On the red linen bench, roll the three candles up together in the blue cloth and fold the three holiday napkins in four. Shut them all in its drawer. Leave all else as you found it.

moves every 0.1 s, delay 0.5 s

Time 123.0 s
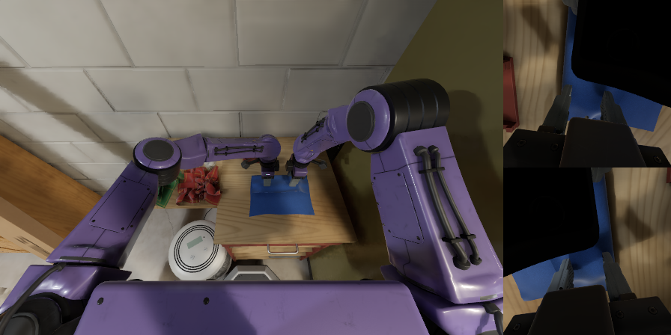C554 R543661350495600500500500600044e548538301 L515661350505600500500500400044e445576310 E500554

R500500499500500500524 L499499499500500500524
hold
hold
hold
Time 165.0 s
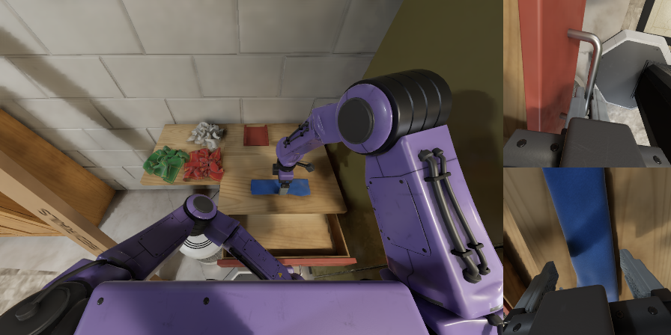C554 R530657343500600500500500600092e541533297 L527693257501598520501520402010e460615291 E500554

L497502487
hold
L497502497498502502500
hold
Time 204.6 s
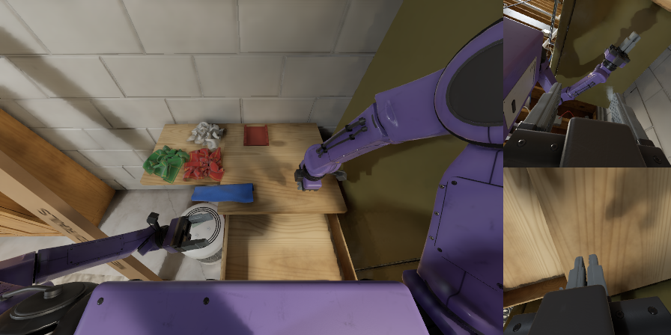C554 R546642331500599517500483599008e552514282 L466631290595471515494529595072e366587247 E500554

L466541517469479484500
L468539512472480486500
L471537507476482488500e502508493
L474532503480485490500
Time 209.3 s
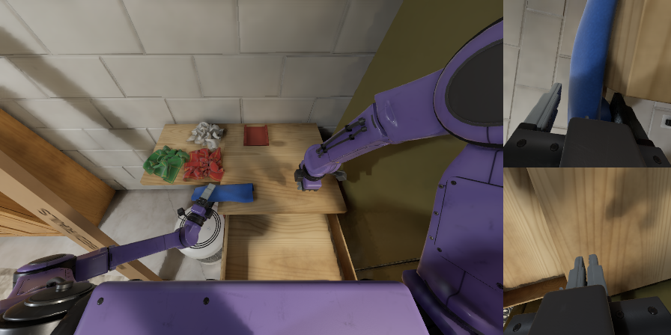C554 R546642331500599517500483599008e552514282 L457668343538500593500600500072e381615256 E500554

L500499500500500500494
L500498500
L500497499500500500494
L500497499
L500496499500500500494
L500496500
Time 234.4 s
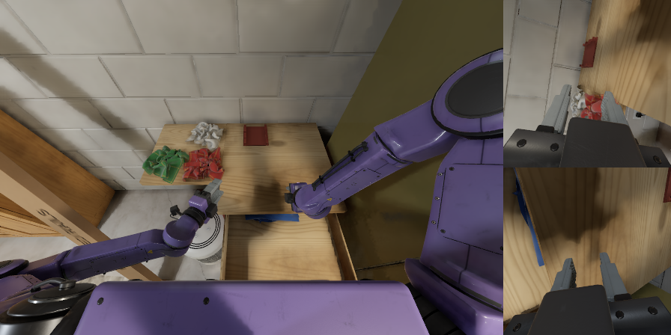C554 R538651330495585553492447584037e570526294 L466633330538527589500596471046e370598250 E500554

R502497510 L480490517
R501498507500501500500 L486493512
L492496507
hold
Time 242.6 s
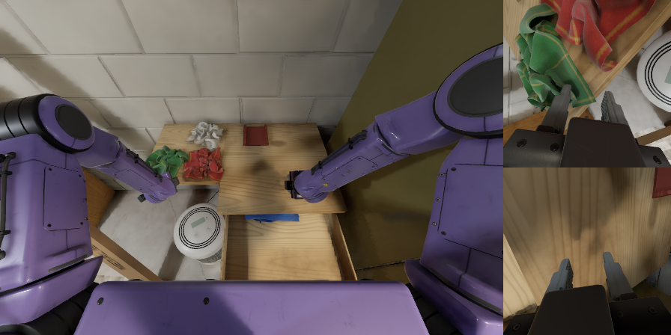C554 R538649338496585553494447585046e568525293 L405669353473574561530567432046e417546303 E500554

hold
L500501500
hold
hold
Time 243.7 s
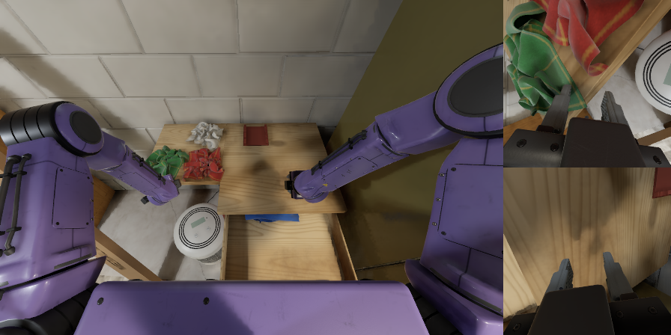C554 R538649338496585553494447585046e568525293 L405672353473574561530567432046e417549304 E500554

L502502495
L501502495
hold
hold
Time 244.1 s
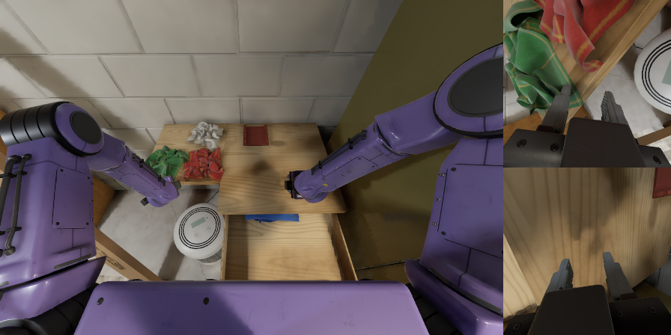C554 R539649338496585553494447585046e568525293 L405672351473574561530567432046e417549304 E500554

hold
L500501499499500500500
hold
hold
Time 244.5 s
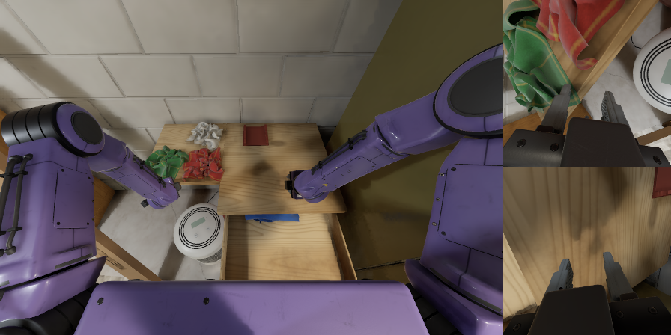C554 R538649338496585553494447584046e568525293 L406673350473574562530567432047e418549304 E500554

hold
L500499503
L499497506
L499497508
L498499509
L499502508
L499503507
hold
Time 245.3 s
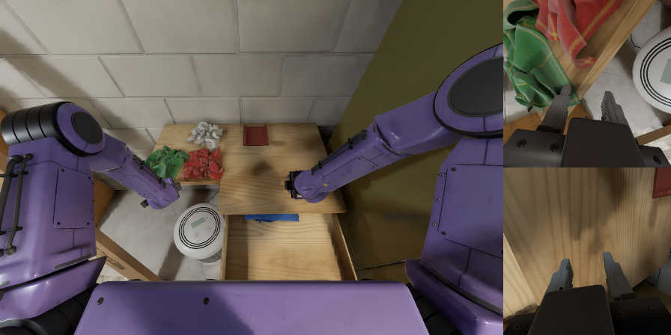C554 R538649338496585553494447585046e568525293 L406673350472574561530567432046e418549304 E500554

hold
hold
hold
hold
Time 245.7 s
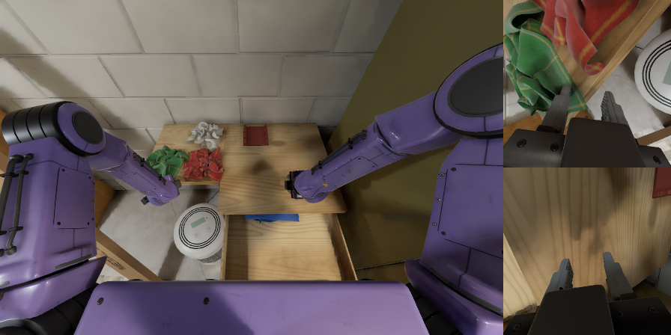C554 R538649338496585553494447585046e568525293 L405672353473574561530567432046e418549304 E500554

L499501501
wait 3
L500501500
L500501498
L501502497
L501502495
L501503495
L501504494
L501504494
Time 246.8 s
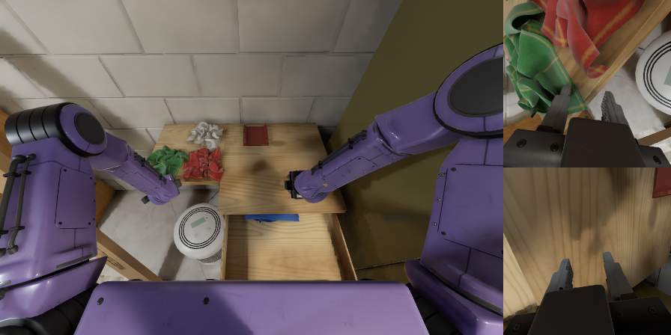C554 R538649339496585553494447584046e568525293 L405673354472574561530567432047e418549305 E500554

L501505494
L501505494
L500505495
hold
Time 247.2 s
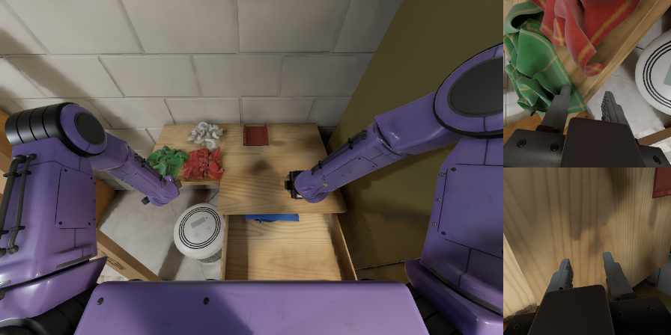C554 R538649339496585553494447584046e567525293 L405673353472574562530568433047e418549305 E500554

hold
hold
L500503498
L501504495497499498500
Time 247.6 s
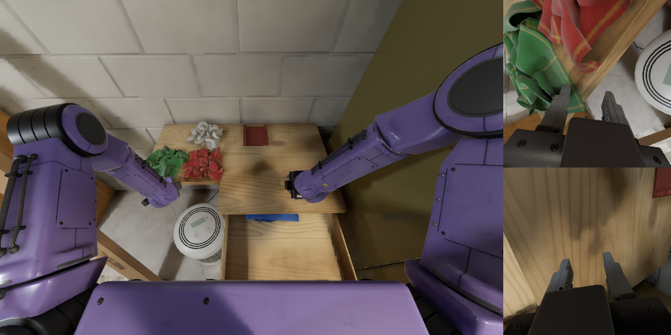C554 R538649339496585553494447584046e567525293 L405673352472573562530568433048e418550305 E500554

L501504493496499498500
L501504492
L501501493
L500498495
L498494499
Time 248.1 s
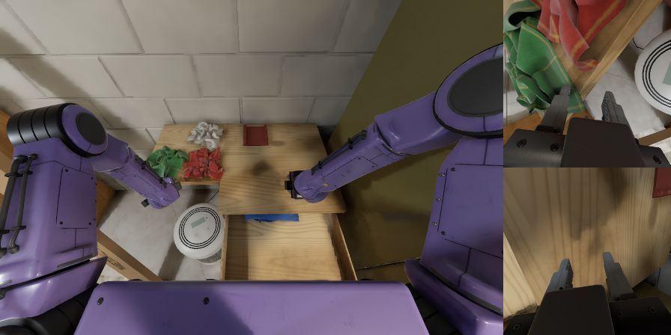C554 R538649339496585553494447584046e567525293 L406673351472573562530568433048e418550305 E500554

L495491504
L493488508
L492488510
L492487510
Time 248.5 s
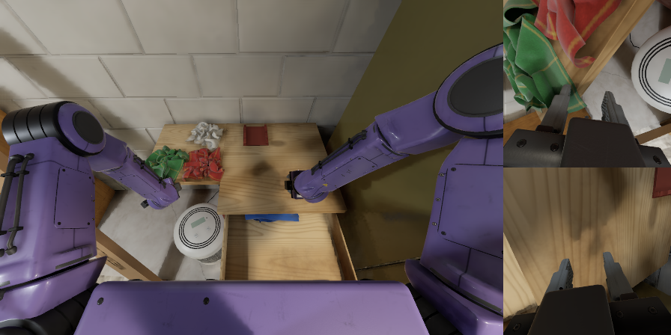C554 R538649339496585553494447584046e567525293 L406673349473575560531566432047e418548304 E500554

L493487509
L495491505
hold
hold
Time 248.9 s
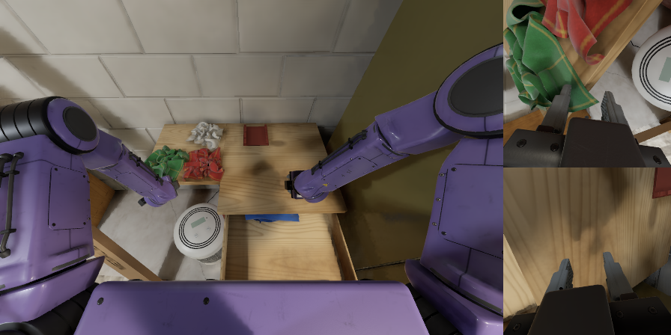C554 R538649338496585553494447584046e568525293 L404669351473576560531565431046e418545303 E500554

hold
L501500500500501500492
L502500499501501500484
L502501499
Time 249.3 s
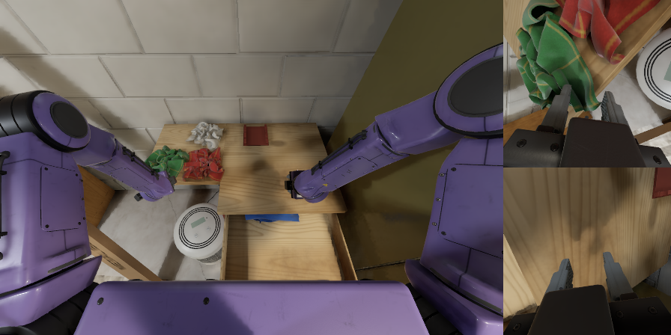C554 R539649338496585553494447585046e568525293 L402666353473576559531565431046e417542301 E500554

L502501498502500501492
L502502498
L502502497501500501493
L503503497
L502503496500500500492
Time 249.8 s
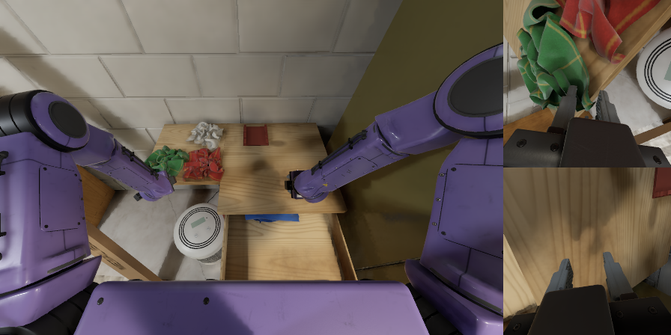C554 R538649338496585553494447585046e568525293 L402666353473576560531565431030e417542301 E500554

L502503496500500500492
L502503496500500500495
L502503496
L502504496
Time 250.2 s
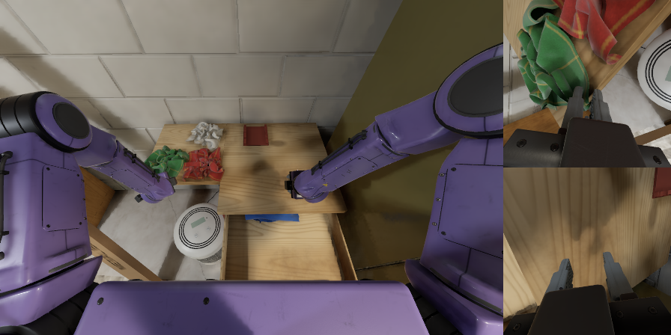C554 R538649338496585553494447585046e568525293 L403667352473574561530567432015e418543302 E500554

L501504497
hold
hold
hold
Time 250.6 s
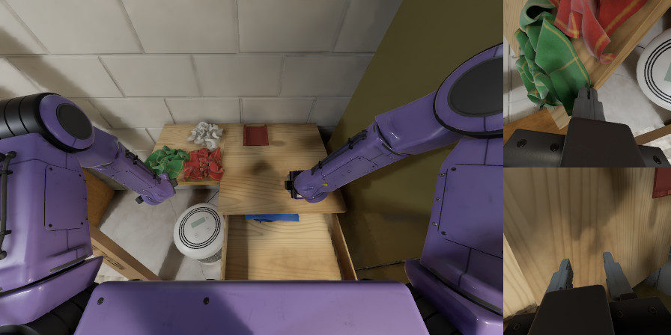C554 R538649338496585553494447584046e568525293 L404667351472574561530567432002e418544302 E500554

L499489499498502499500e494488492
L498474499498504499500e492474484
L496457501498505500500e491460475
L495449500499506500500e492455469
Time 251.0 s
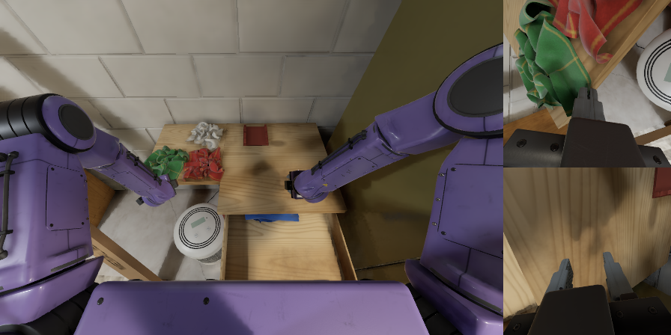C554 R538649339496585553494447584046e567525293 L404667351472573562530568433002e418544303 E500554

L495448501498507499500
L495451502498508497500
L494455504496509495500
L493458505495509494500
L494459506494509493500
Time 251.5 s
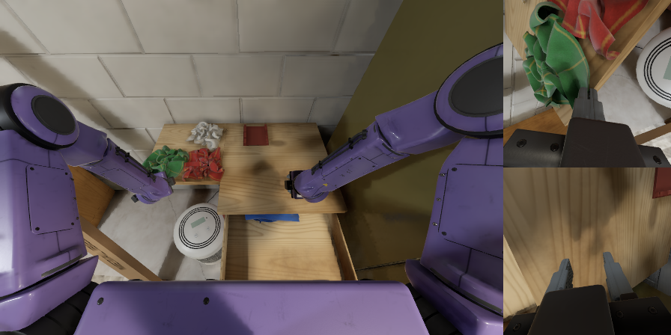C554 R539649338496585553494447585046e568524292 L404660350475575561528566431002e416537298 E500554

L495459506493510492500
L496458506493510492500
L497457505493510492500
L499453504493511493500
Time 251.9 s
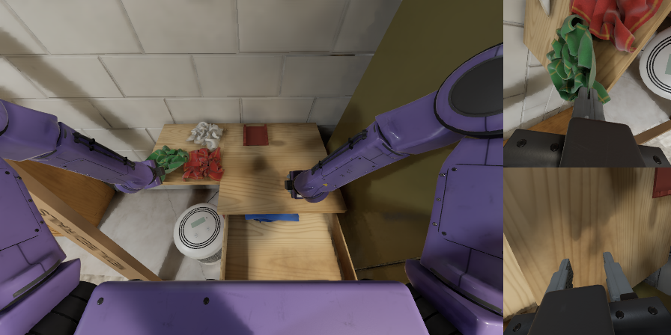C554 R538649338496585553494447585046e567524293 L402643351482577562524564427002e412523286 E500554

L502448502493511493500
L504444501493511493500e496489471
L506444501494511493500e497491475
L506450501495510494500e498494482
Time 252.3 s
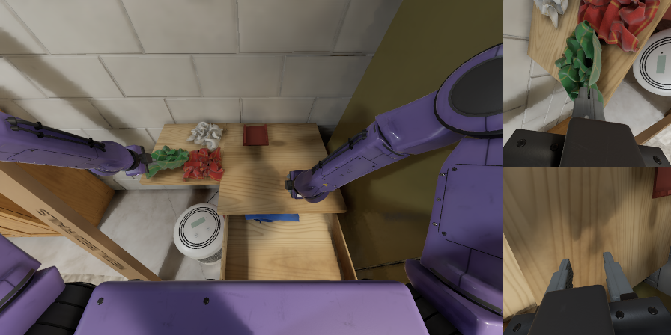C554 R538649338496585553494447585046e568524293 L400630353496582557520556420002e406516273 E500554

L506459501496508495500e498496488
L504474501497505496500e500498494
hold
hold
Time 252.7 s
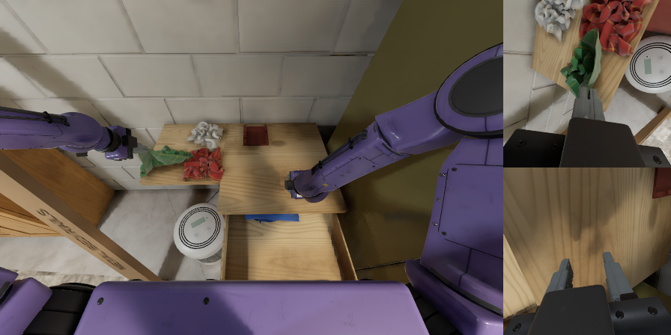C554 R539649338496585553494447585046e568524293 L400613354510586550514548414002e403512262 E500554

hold
hold
hold
hold
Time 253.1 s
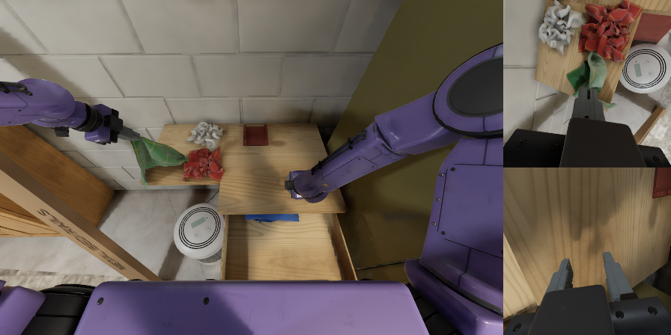C554 R539649338496585553494447585046e568525293 L402598354520588544509543410002e402511256 E500554

hold
hold
hold
hold
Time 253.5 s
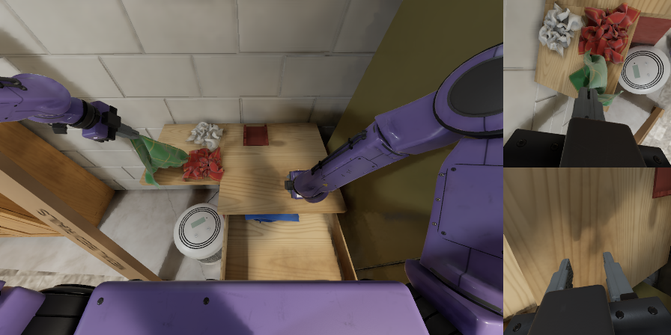C554 R538649338496585553494447585046e568525293 L402597354521588543508543410002e402511256 E500554

hold
hold
hold
hold
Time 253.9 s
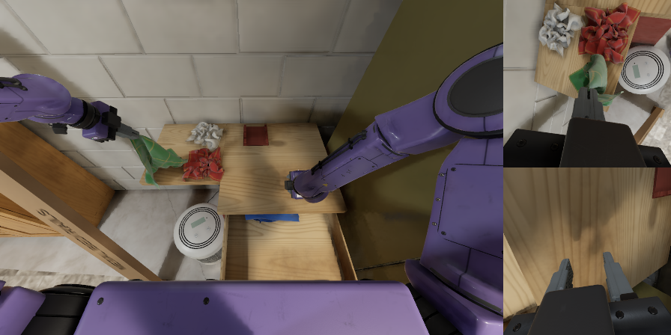C554 R539649338496585553494447585046e568525293 L402597354521588543508543410002e402511256 E500554

hold
hold
L501489501501503497500e509495501
L503476502503507494500e517492501
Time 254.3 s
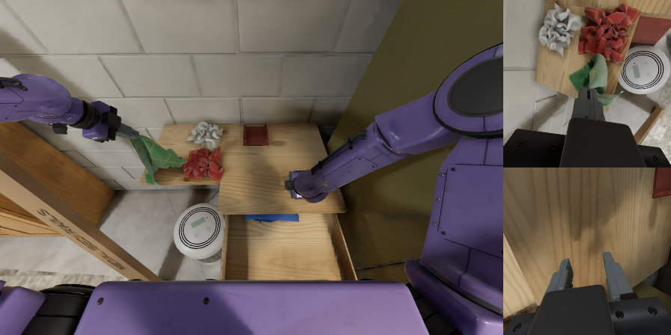C554 R539649338496585553494447585046e568525293 L402597354521588543508543410002e402511256 E500554

L506462504505510491500e521490501
L508453505506512489500e517492500
L510451504506512488500e511495500
L511455503505511488500e507497500
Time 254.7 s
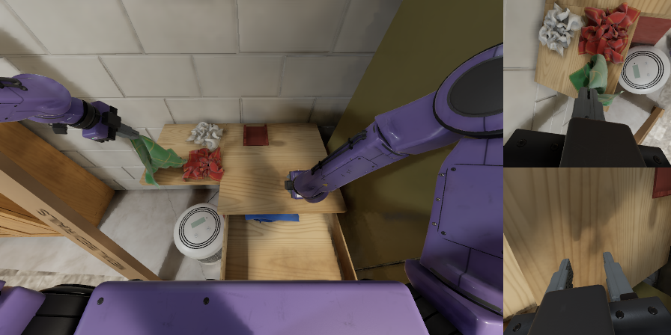C554 R539649338496585553494447585046e568525293 L402597354521588543508543410002e403511256 E500554

L514464501503509490500e508497501
L518471498502507492500e513495502
L525477495501505493500e523492502
L532479493500504493500e532491502
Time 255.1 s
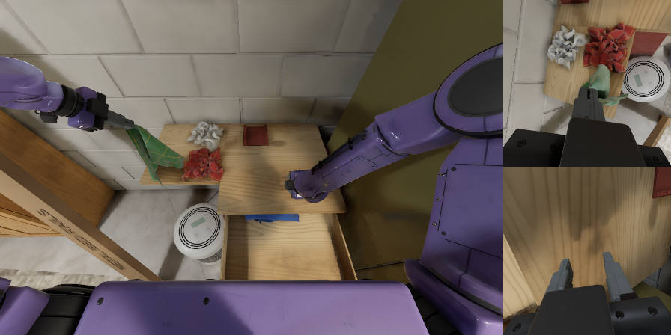C554 R538649338496585553494447585046e567525293 L404585355534583545503547412002e408508257 E500554

L539481492500504494500e540490502
L543483491500504494500e546491502
L545485491500503495500e551493502
L546487491500502495500e555496501
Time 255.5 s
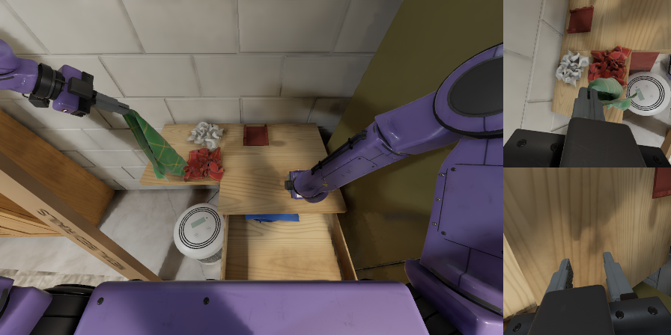C554 R539649338496585553494447585046e568525293 L409573355548576544500550413002e412506257 E500554

L545488491e556499501
L544489492499502497500e554503500
L543490496e549505500
L543492501e543507500
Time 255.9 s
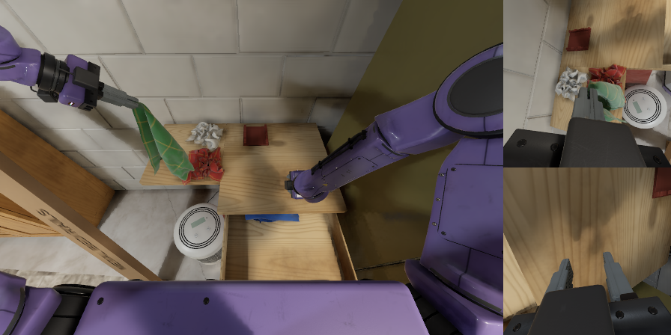C554 R538649338496585553494447585046e568525293 L423566352555572542499550414002e429502257 E500554

L544493508e535507500
L546493514500500500500
L547493519e515504500
L548493523e503501501
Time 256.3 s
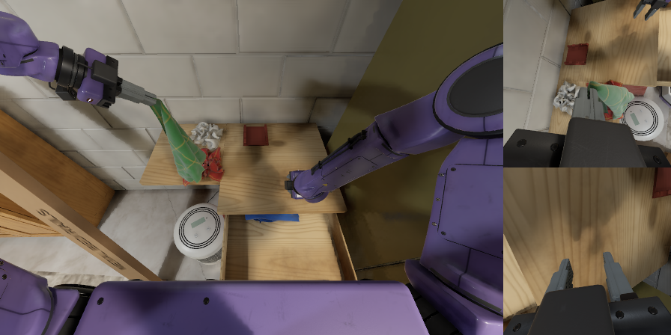C554 R538649338496585553494447585046e567525293 L437562350558571541500550414002e443502257 E500554

L547493525e494500503
L545493526e490500507
L541494525e488500509
L537494524e487500511
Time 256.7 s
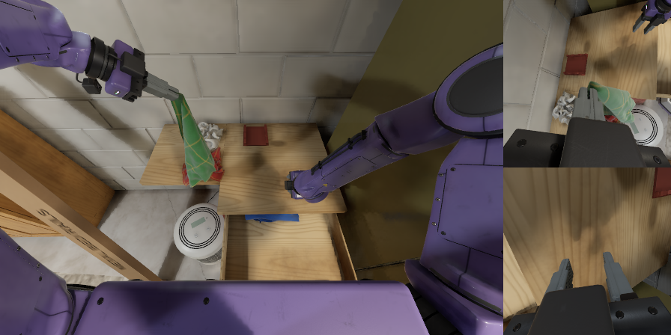C554 R538649338496585553494447585046e568525293 L452560353558571540499550413002e456504257 E500554

L530495520e487500511
L523495515e488500510
L514496509e492500506
hold
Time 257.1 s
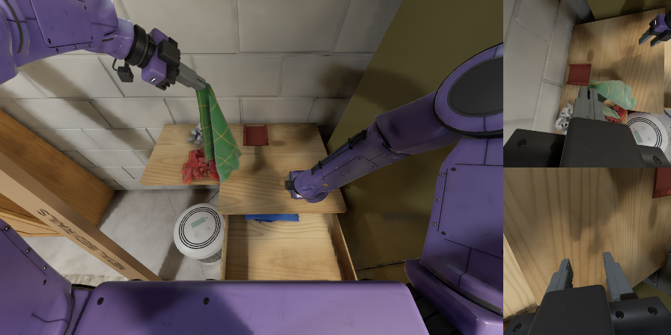C554 R538649338496585553494447584046e568525293 L468557361558571540499549413002e456505259 E500554

hold
hold
L500500500
hold
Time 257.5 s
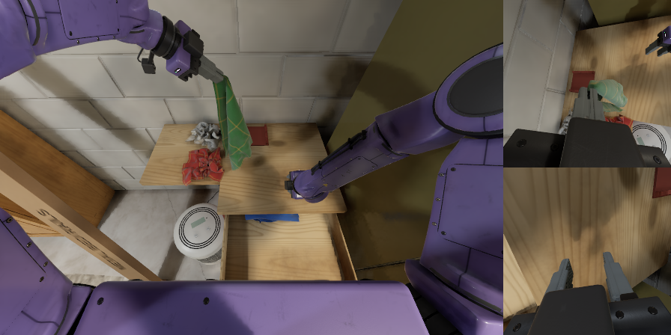C554 R538649338496585553494447585046e567525293 L478556368558571540499550413002e452505262 E500554

hold
hold
hold
hold
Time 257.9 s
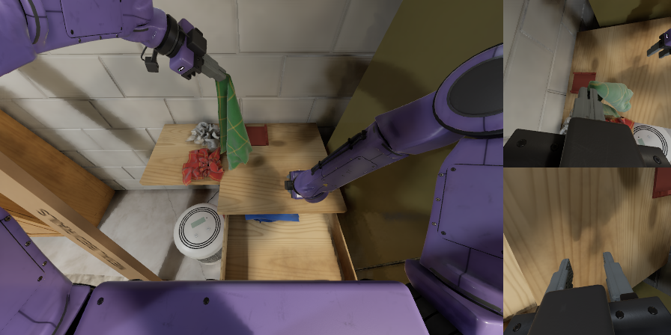C554 R539649338496585553494447585046e568525293 L479556368559570540500550413002e451505263 E500554

hold
hold
hold
hold
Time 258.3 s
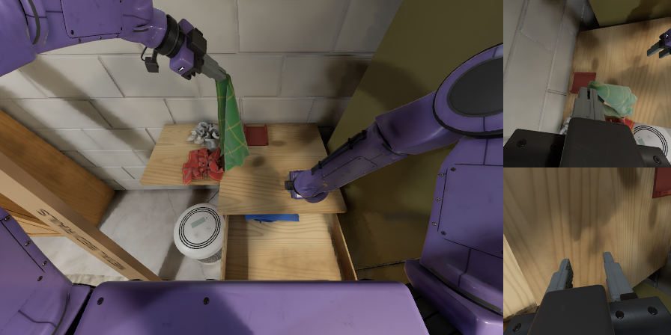C554 R538649338496585553494447585046e568525293 L479556368559570540500550413002e451505263 E500554

hold
hold
hold
hold
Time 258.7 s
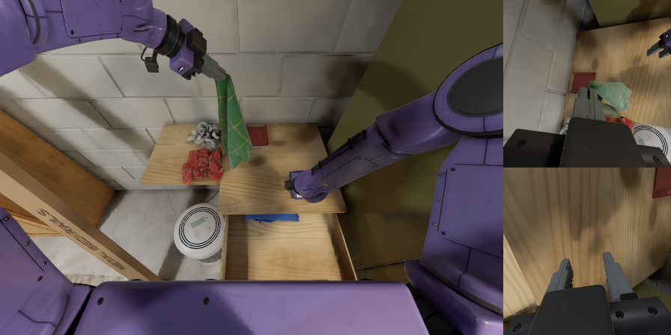C554 R538649338496585553494447585046e568525293 L479556368559570540500550413002e451505263 E500554

hold
hold
hold
hold
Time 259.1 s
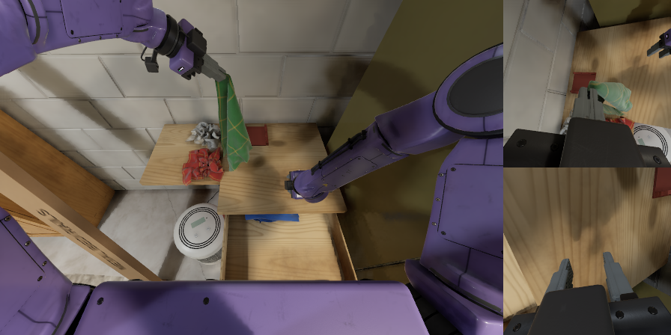C554 R538649338496585553494447585046e568525293 L479556368559570540500550413002e451505263 E500554

hold
hold
hold
hold
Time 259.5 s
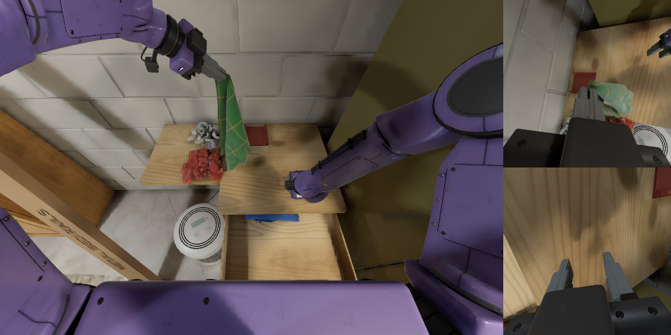C554 R538649338496585553494447585046e568525293 L479556368559570540500550413002e451505263 E500554

hold
hold
hold
hold
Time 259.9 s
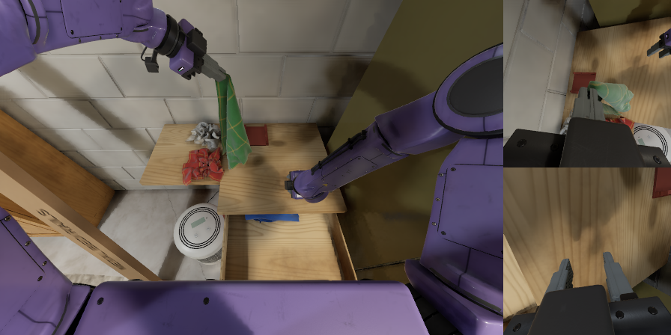C554 R538649338496585553494447585046e568525293 L479556368559570540500550413002e451505263 E500554

hold
hold
hold
hold
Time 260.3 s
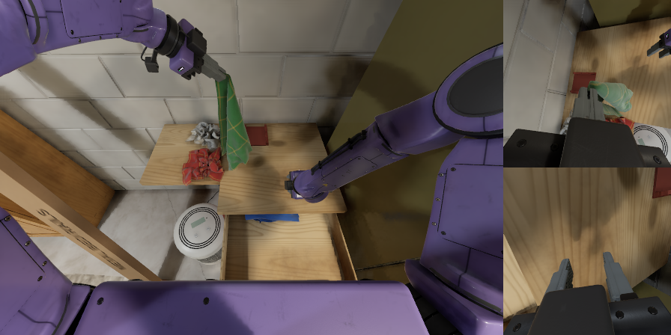C554 R538649338496585553494447585046e568525293 L479556368559570540500550413002e451505263 E500554

hold
hold
hold
hold
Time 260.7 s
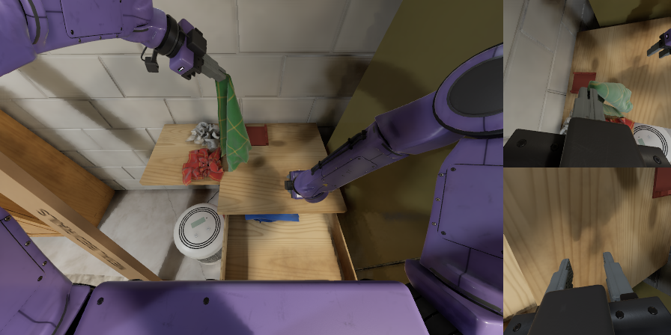C554 R538649338496585553494447585046e568525293 L479556368559570540500550413002e451505263 E500554

hold
hold
hold
hold
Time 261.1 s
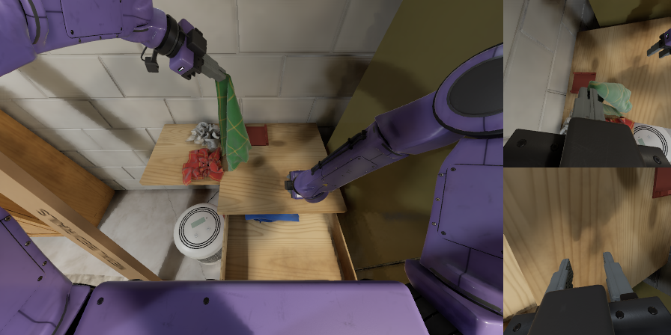C554 R538649338496585553494447585046e568525293 L479556368559570540500550413002e451505263 E500554

hold
hold
hold
hold
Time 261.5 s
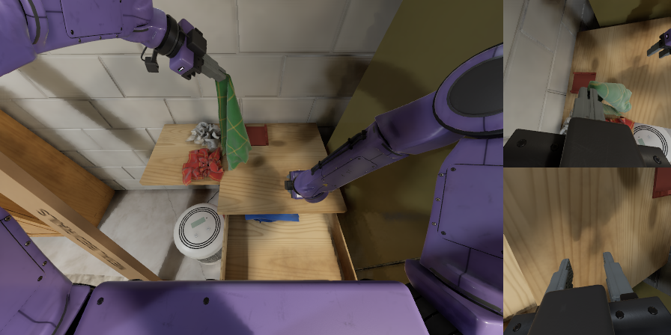C554 R538649338496585553494447585046e568525293 L479556368559570540500550413002e451505263 E500554

hold
R500498504497500502500
R498496508495500503497
R497494513491500505500
R495492515489499506500
R494491518487499507500
R494489520486499508500
R493488522486499509500
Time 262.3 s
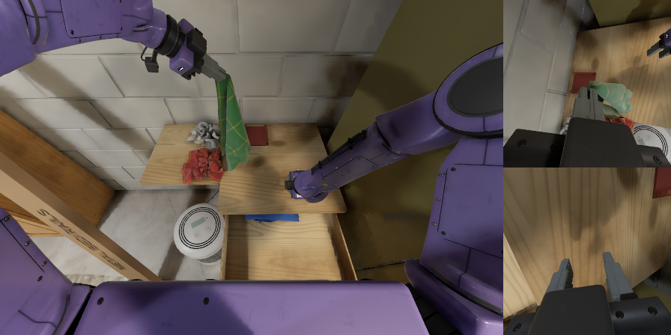C554 R538649339496585552494447585046e568525293 L479556368559570540500550413002e451505263 E500554

R492488522486499510497
R491489520487499510500
R492491519488498510500
R493492517490498511500e501512511
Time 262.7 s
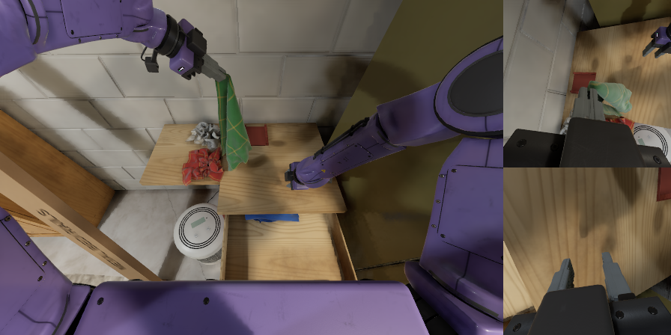C554 R537647343490590542497458590043e563521290 L479556368558570540500550413002e451505263 E500554

R493492517491498512500
R492493516492498514500
R491493517493498515500
R491493517494498517500
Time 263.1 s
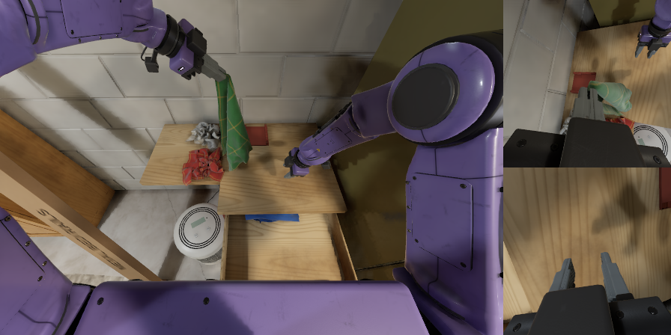C554 R535643351480594527500472596040e548522289 L479556368559570540500550413002e452505263 E500554

R490493517494499518500
R490494516494499519500
R490494516495499519500
R491494515496498518500
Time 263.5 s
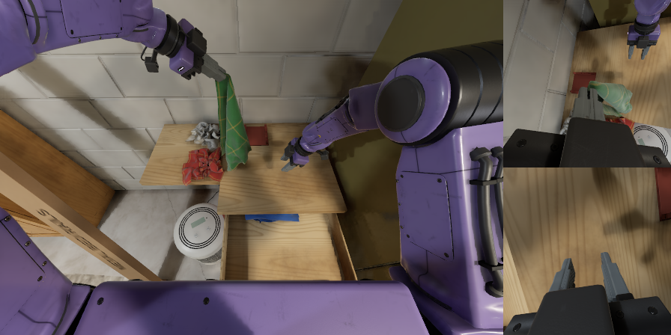C554 R532640357467593516500484599040e550526293 L479556368559570540500550413002e451505263 E500554

R491494514496499517500
R492495512496499516500
R493496511496499515500
R494496509497499512500
